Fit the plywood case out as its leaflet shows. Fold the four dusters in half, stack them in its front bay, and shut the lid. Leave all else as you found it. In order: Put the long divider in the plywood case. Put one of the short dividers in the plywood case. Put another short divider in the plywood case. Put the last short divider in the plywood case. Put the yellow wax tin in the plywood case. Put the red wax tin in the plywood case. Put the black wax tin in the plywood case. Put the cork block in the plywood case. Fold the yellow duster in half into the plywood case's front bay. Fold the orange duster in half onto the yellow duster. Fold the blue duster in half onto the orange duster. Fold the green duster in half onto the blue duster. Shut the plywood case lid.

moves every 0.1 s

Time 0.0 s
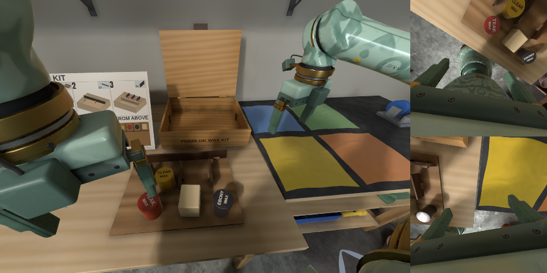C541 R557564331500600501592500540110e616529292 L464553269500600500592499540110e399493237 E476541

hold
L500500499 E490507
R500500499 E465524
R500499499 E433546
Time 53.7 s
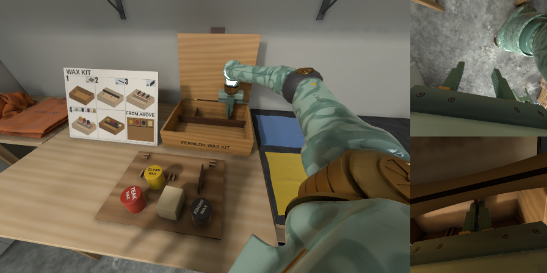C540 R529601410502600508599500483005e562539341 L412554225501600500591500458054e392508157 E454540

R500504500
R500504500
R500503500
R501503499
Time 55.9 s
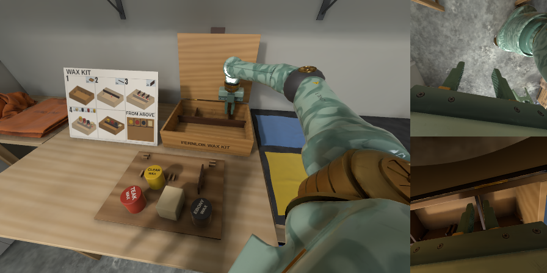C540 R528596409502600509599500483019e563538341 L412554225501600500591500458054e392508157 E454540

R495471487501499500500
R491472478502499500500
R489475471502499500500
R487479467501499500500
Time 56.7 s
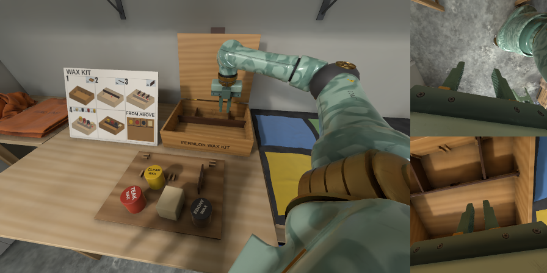C540 R518581383501599512599500486019e577534336 L412554225501600500591500458054e392508157 E454540

R486500460
R486500460e505497498
R486500460e503496499
R486500460e500497500
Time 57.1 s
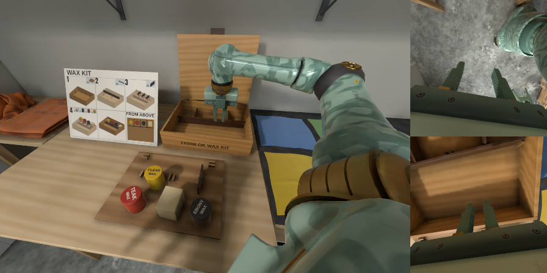C540 R511582367501599512599500486019e579534335 L412555226500600500591500458054e392509157 E454540

R486500461e498496501 Le501500500
R485500460
R486500460
R486500460500500500503
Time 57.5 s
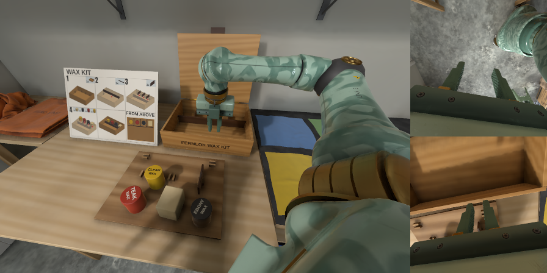C540 R505581350502599513599500486019e577532335 L412554225501600500591500458054e392508157 E454540

R486500460
R486501460
R487503461
R488506462
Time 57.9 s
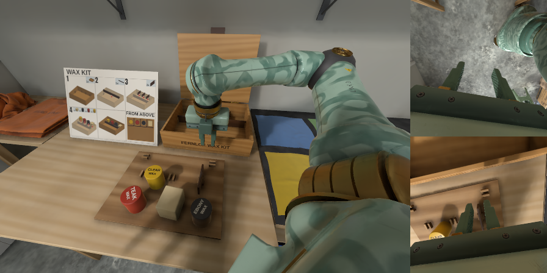C540 R499582333502599513599500486022e571528337 L412554225501600500591500458054e392508157 E454540

R489512463
R491518464
R493519468
R494517474
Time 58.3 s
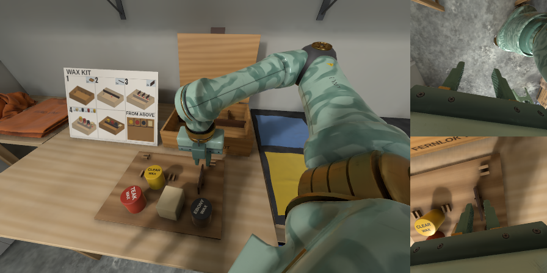C540 R495590318502599513599500486022e561525340 L412554225501600500591500458054e392508157 E454540

R496512482
R498507488
R499503494
hold
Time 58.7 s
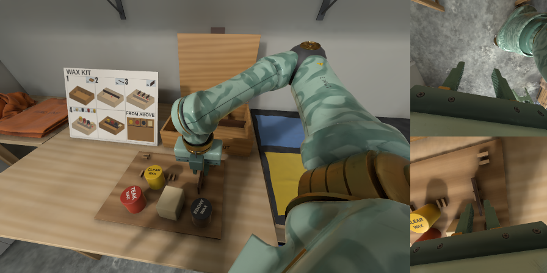C540 R494593314502599513599500486022e556525341 L412554225501600500591500458054e392508157 E454540

hold
hold
R500501500
R500504501499500500497
R500508502
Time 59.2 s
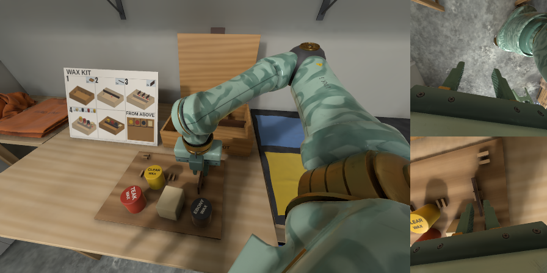C540 R494594314502599512599500486019e556526341 L412554225501600500591500458054e392508157 E454540

R500511502
R500513501
R500513501
R500513502
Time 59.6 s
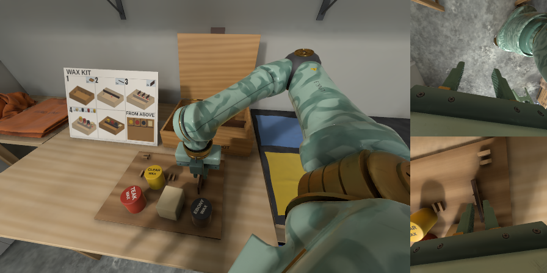C540 R494599315502599512599500486019e556529342 L412554225501600500591500458054e392508157 E454540

R500512502
R500509501
R500505500
R501502500
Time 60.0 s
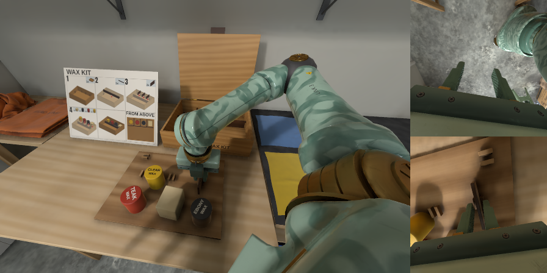C540 R493603316502599512599500486019e555532342 L412554225501600500591500458054e392508157 E454540

hold
hold
R500500499500501500492
hold
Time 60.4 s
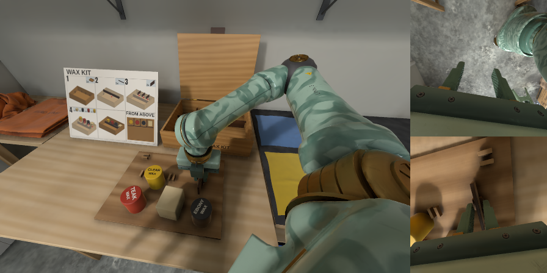C540 R494604316502599512599500485011e555532342 L412554225501600500591500458054e392508157 E454540

hold
R500499500
R500499500500500500489
hold
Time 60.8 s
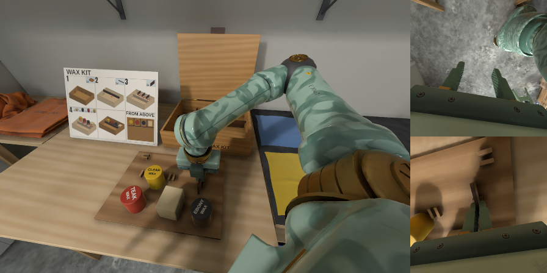C540 R493604316502599512599500485005e555532342 L412554225501600500591500458054e392508157 E454540

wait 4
R501498500
R501495500
R500491499
R500487499
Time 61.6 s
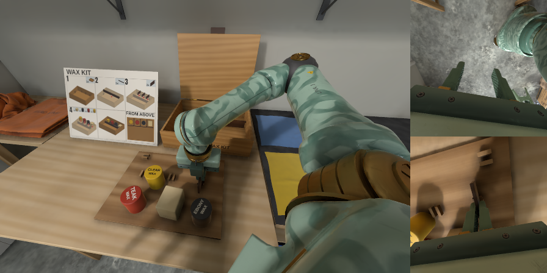C540 R494602316502599512599500485005e556531342 L412554225501600500591500458054e392508157 E454540

R500483500
R500479501
R501475504
R501473508
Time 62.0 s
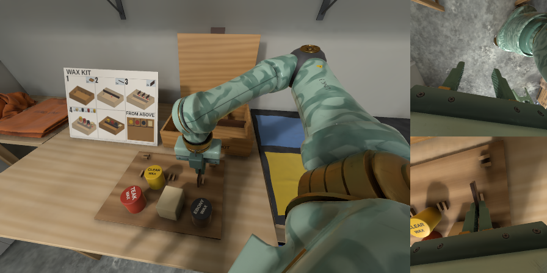C540 R494593316502599511599500485005e558526341 L412554225501600500591500458054e392508157 E454540

R502474516
R502477524
R503482529500501500500
R504487532
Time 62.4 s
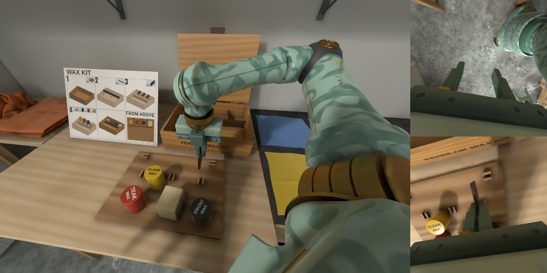C540 R495583326502599511599500484005e564524339 L412554225501600500591500458054e392508157 E454540

R504492534
R504495534
R505498534
R505500535
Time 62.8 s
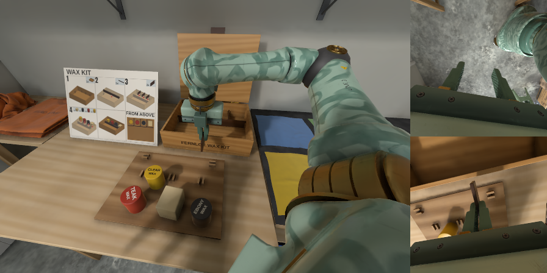C540 R497580341502599510599500484005e569527338 L412554225501600500591500458054e392508157 E454540

R505500535
R505500534
R505500535
R505500535
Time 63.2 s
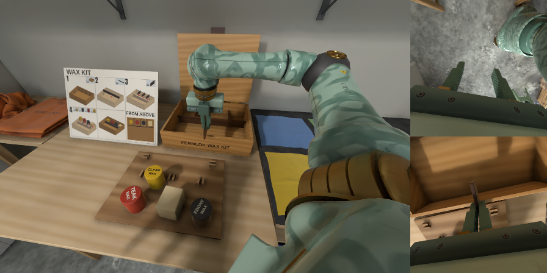C540 R499580356502599510599500484005e570529338 L412554225501600500591500458054e392508157 E454540

R505500535
R505499535
R505499534
R504500534
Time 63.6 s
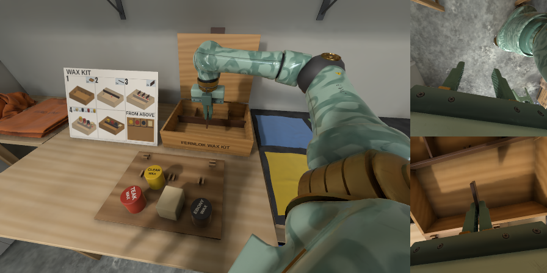C540 R501580372502599510599500484005e568531339 L412554225501600500591500458054e392508157 E454540

R504500535e490498503
R504499535
R505499534
R505500534
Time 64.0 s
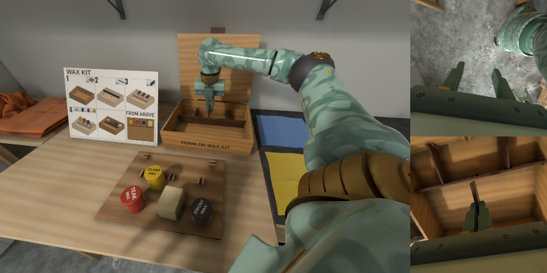C540 R503580387502599510599500484005e563530340 L412554225501600500591500458054e392508157 E454540

R504502535
R504504534
R505508531
R504512528
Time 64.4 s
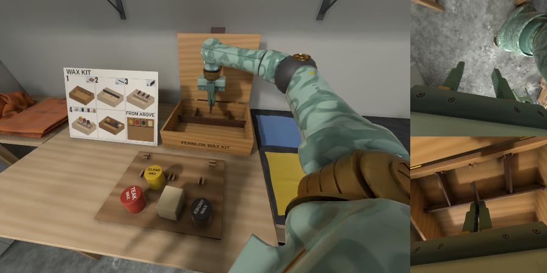C540 R506583402502599510599500484005e554532342 L412554225501600500591500458054e392508157 E454540

R503515522
R502516515
R501514508
R500512503
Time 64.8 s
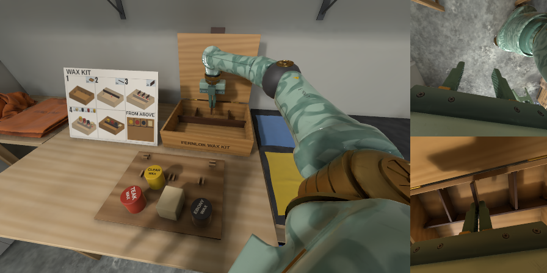C540 R507589409502599511599500484005e548536343 L412554225501600500591500458054e392508157 E454540

R500508501
R500505501
R500503501
hold
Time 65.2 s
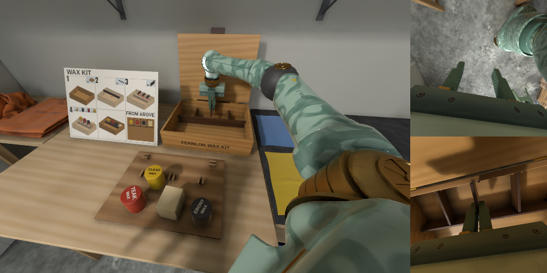C540 R507592410502599511599500484005e547537344 L412554225501600500591500458054e392508157 E454540

hold
hold
hold
R501500500
R502500499
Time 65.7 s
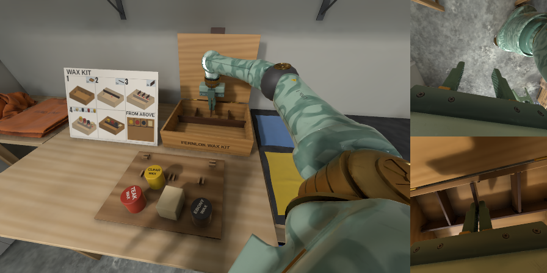C540 R507592409502599511599500484005e548537344 L412554225501600500591500458054e392508157 E454540

R502501499500501500500
R501502499
R501503499
R500503499
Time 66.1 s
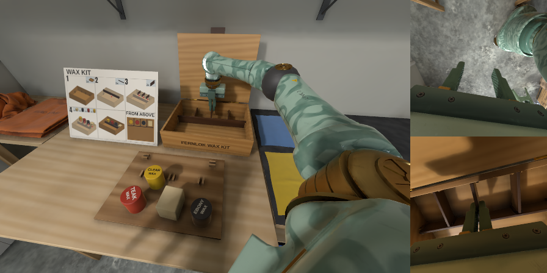C540 R507593409502599511599500483005e548537343 L412554225501600500591500458054e392508157 E454540

R500503499
R500504499
R501504500
R501503500
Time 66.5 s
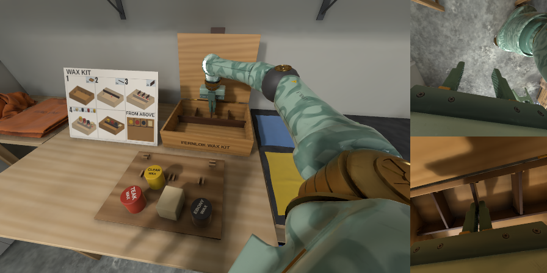C540 R507595409502599511599500483005e548538344 L412554225501600500591500458054e392508157 E454540

R500503499
R500504499
R500504500
R500503500
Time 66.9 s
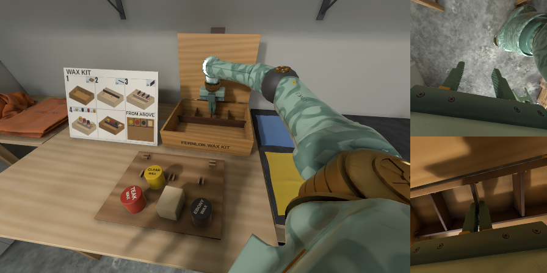C540 R507597409502599511599500483005e548539344 L412554225501600500591500458054e392508157 E454540

R501503499
R501504499
R501504500
R500503500
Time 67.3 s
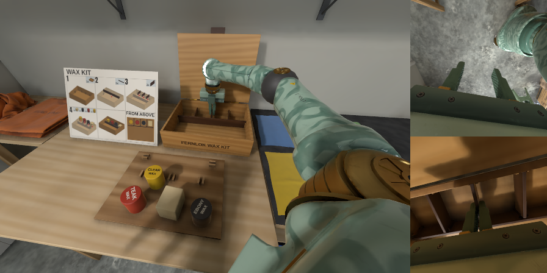C540 R507599409502599511599500483005e548540344 L412554225501600500591500458054e392508157 E454540

R500503500
R500503499
R500504499
R501504500
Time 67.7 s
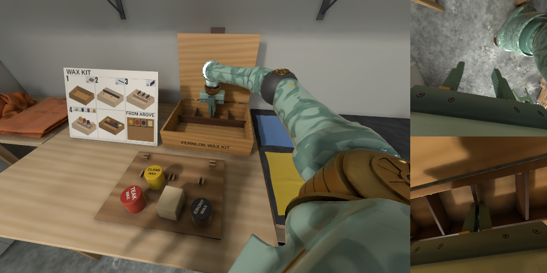C540 R507601409502599511599500483005e548541344 L412554225501600500591500458054e392508157 E454540

R501503500
R500503499
R500504499
R500504500
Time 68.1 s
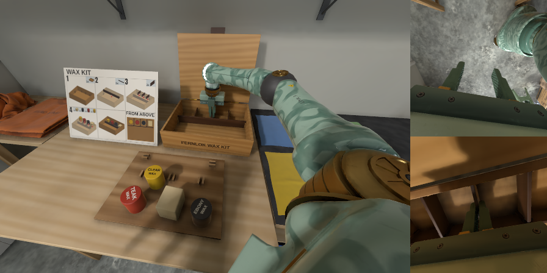C540 R507602409502599511599500483005e548541344 L412554225501600500591500458054e392508157 E454540

R501504500
R501505500
R500500500
hold
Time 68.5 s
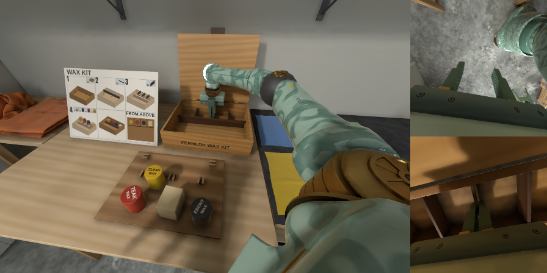C540 R507602409502599511599500483005e548541344 L412554225501600500591500458054e392508157 E454540

hold
hold
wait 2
R501500500500500500514
hold
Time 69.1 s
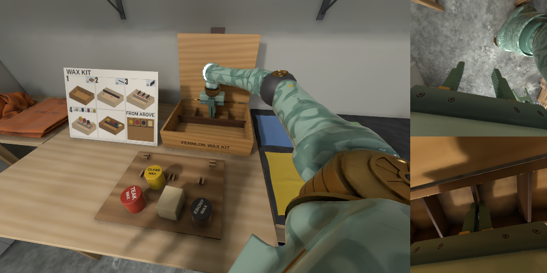C540 R507602409502599511599500483007e548541344 L412554225501600500591500458054e392508157 E454540

hold
hold
R500499499
hold
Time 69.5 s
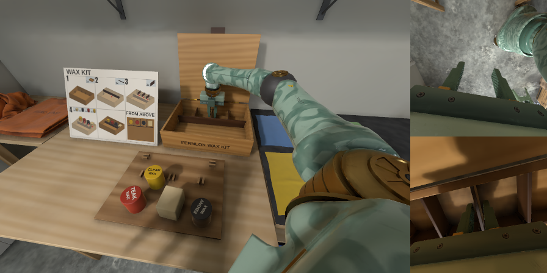C540 R507603409502599511599500483019e548541344 L412554225501600500591500458054e392508157 E454540

hold
hold
R500495499
R500489499
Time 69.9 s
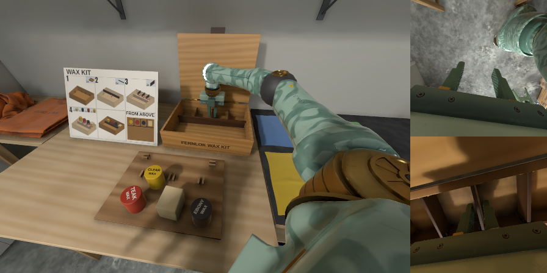C540 R507602409502599511599500483019e548541344 L412554225501600500591500458054e392508157 E454540

R500480498
R499473495500500500505
R496470487501498500500
R493471478502496500505
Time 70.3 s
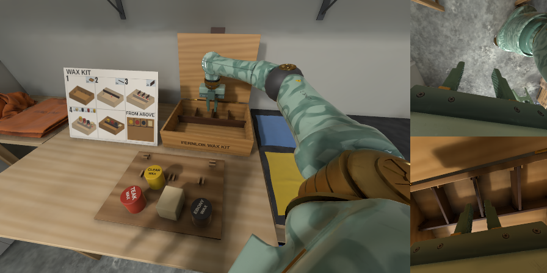C540 R506591406501599512599500484024e552537343 L412554225501600500591500458054e392508157 E454540

R490475471502495500500
R488480467501495499505
R486486465501494499500
R484490465502494500507
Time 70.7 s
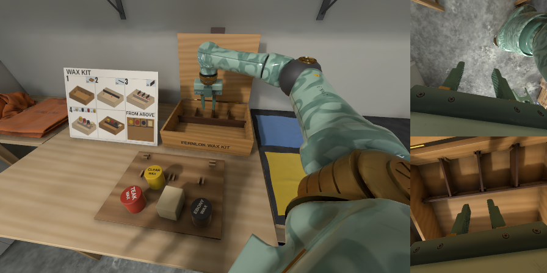C540 R501583393501599515600500492034e559533342 L412554225501600500591499458054e392508157 E454540

R484494467503491501500
R484497469503489501505
R483498467503489501500e506497498
R481499464503490501505e501495499
